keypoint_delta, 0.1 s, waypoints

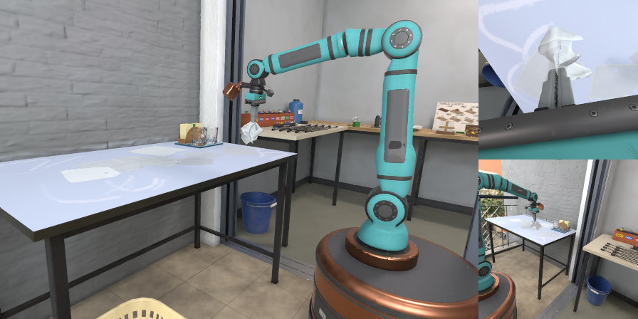R 71 89 1356, -4 99 13, -57 8 -82, 2. Base. Camera 1015, 1 20 98, 100 -4 0

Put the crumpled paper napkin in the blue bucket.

R510500510497501496502500503 B500500500
